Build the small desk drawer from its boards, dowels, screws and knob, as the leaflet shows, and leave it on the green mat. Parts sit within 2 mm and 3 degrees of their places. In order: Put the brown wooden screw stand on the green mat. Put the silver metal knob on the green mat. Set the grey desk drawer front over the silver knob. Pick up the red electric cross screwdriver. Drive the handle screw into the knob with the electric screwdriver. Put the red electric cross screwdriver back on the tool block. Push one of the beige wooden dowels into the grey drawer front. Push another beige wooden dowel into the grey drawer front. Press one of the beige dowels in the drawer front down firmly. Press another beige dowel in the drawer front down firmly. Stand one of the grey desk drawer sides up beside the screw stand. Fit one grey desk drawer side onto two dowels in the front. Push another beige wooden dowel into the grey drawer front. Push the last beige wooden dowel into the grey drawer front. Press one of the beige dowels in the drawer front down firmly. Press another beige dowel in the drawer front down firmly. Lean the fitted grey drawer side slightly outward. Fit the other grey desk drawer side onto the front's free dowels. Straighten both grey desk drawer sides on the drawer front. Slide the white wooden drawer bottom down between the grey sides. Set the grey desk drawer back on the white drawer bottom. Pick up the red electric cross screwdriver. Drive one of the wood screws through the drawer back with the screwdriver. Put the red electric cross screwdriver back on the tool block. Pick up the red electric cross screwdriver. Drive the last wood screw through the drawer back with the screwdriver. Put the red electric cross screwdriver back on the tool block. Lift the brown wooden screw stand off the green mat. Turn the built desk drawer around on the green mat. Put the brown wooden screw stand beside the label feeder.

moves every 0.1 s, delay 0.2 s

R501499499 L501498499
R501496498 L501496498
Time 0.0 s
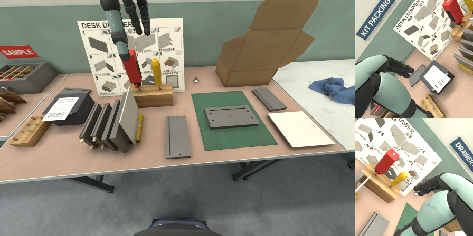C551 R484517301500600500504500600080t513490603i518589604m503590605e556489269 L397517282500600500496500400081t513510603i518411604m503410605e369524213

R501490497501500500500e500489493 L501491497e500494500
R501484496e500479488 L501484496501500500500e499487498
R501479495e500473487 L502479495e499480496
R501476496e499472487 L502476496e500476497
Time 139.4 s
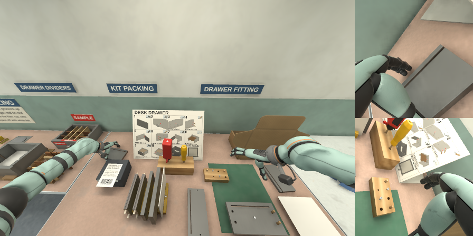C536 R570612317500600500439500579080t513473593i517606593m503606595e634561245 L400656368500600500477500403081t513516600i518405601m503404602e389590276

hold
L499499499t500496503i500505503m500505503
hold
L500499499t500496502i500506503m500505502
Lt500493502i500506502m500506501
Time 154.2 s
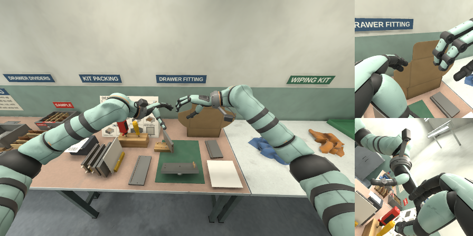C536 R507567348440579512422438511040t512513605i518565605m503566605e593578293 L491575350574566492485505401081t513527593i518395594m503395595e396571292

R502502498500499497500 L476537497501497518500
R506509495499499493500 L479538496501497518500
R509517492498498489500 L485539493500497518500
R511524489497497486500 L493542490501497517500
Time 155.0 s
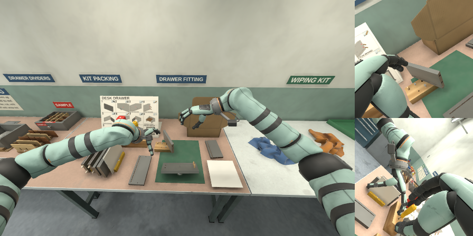C536 R513580343461592506408461509040t512513605i518565605m503566605e597575292 L476611345534594498492501400081t513527593i518395594m503395595e392574288

R512529488496497482500 L517543483501498514500
R512529488497497482500 L516543483501497514500
R511526489497497484500 L514538485501498513500
R508519491497497488500 L511529488500499510500
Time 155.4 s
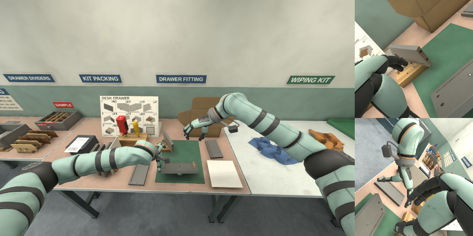C536 R519594338487599498401488506040t512513605i518565605m503566605e599572292 L482631338513599500496501400081t513527593i518395594m503395595e402584292

R505511494498498493500 L507517492500499506500
R502504497 L503506496
R500500499500500499500
hold
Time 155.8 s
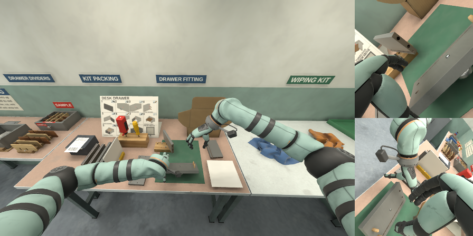C536 R523602335503600495400503502040t512513605i518565605m503566605e599570292 L486643334500600501497501400081t513527593i518395594m503395595e412593293

hold
hold
hold
R499498499
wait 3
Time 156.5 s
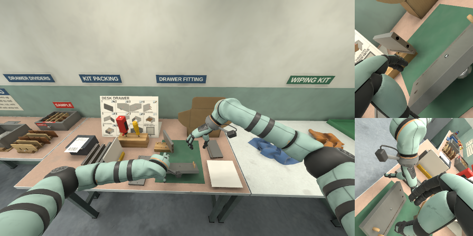C536 R523602335503600495400503502040t512513605i518565605m503566605e598570292 L486643334500600501497501400081t513527593i518395594m503395595e413593293

L499503500502501499500
L498507500504501498500
L498513499505501497500
L498517499506501496500
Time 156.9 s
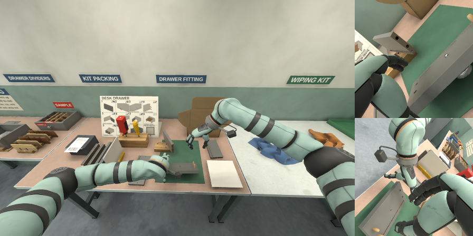C536 R523602335503600495400503502040t512513605i518565605m503566605e598570292 L486644335501600503497503400081t513527593i518395594m503395595e412593292

L498515499
L499510499502500499500
hold
L500500499
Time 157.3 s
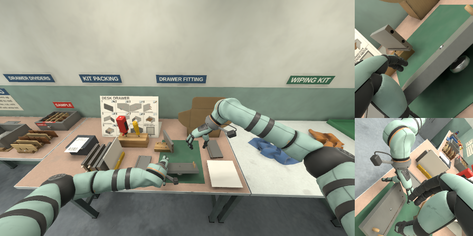C536 R523602335503600495400503502040t512513605i518565605m503566605e599570292 L485651335505600509496509400081t513527593i518395594m503395595e410597289

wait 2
Lt500498502i500503502m500503502
Lt500495504i500506504m500505504
Lm500505504
Li500505503m500505503
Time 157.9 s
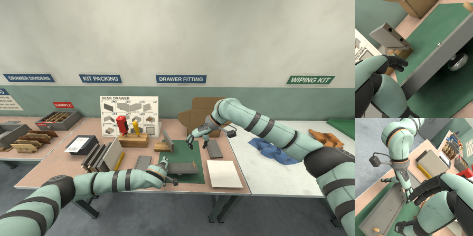C536 R523602335503600495400503502040t512513605i518565605m503566605e598570292 L485652335505599509496510401081t513526594i518397595m503396596e410598288

Lt500498501i500504503m500506503
Lt500498501i500504503m500505503
Lt500497501i500504503m500505503
Lt500496502i500506503m500504503
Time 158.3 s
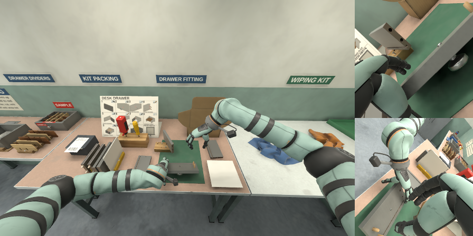C536 R523602335503600495400503502040t512513605i518565605m503566605e598570292 L485652335505599509496510401081t513521598i518403599m503403601e410598288

Lt500496502i500506504m500505503
Lt500497502i500506503m500505502
Lt500497502i500504502m500506501
Lt500497502i500504501m500501500
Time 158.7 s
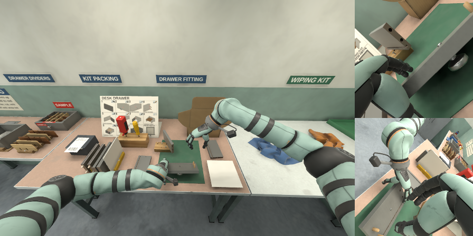C536 R523602335503600495400503502040t512513605i518565605m503566605e598570292 L485652335505599509496510401081t513517600i518409603m503408605e410598288

Lt500495503i500504501
Lt500494502i500498499
Lt500494502m500499500
Lt500494502
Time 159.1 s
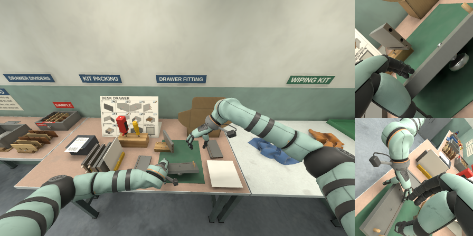C536 R523602335503600495400503502040t512513605i518565605m503566605e598570292 L485652335505599509496510401081t512513602i518413605m503410605e410598288

Lt500494501i500498499
hold
Lt500496500
Lt500496500i500499500
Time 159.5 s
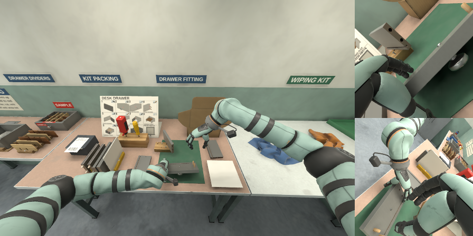C536 R523602335503600495400503502040t512513605i518565605m503566605e598570292 L485652335505599509496510401081t512505605i518410603m503410605e410598288

Lt500495500
Lt500496500
Lt500496500
Lt500495500
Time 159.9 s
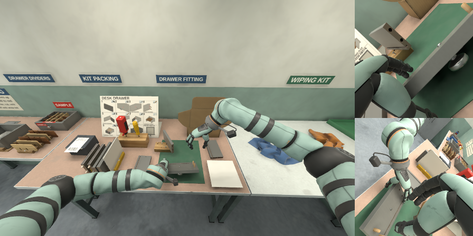C536 R523602335503600495400503502040t512513605i518565605m503566605e598570292 L485652335505599509496510401078t513500605i518408603m503410605e410598288

Lt500494500
Lt500492500
Lt500488500
Lt500486500
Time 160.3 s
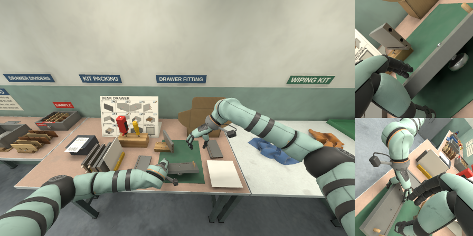C536 R523602335503600495400503502040t512513605i518565605m503566605e598570292 L485652335505599509496510401072t513494605i518409603m503410605e410598288

Lt500487500
Lt500494499i500501500
Lt501490498i500506502m500503501
Lt502484495i500512503m500508501
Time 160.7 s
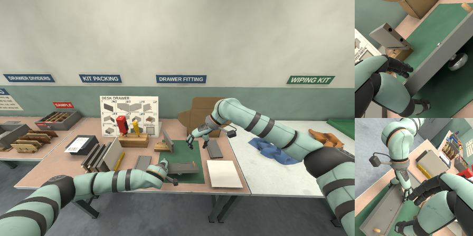C536 R523602335503600495400503502040t512513605i518565605m503566605e598570292 L485652335505599509496510401058t513480605i518409603m503409605e410598288

Lt502477492i499517504m500512501
Lt501483494i499516504
Lt500489497i499518504m500513501
Lt500496500i500518503
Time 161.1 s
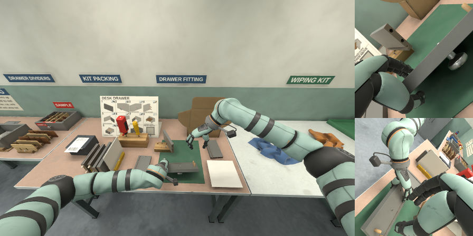C536 R523602335503600495400503502040t512513605i518565605m503566605e598570292 L485651335505599510496510401038t514464600i518414605m503413605e410598288

Lt500498501
Lt500498500
Lm501510500
L500498499500500500500t500496499
Lt500497499
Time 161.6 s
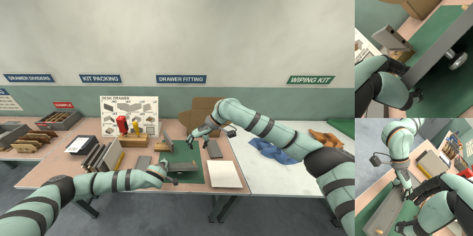C536 R523602335503600495400503502040t512513605i518565605m503566605e598570292 L485651335505599511496511401034t514462600i518416606m503415606e410598288

Lt500496499i500515502m500509500
hold
L500498499500500500500
hold
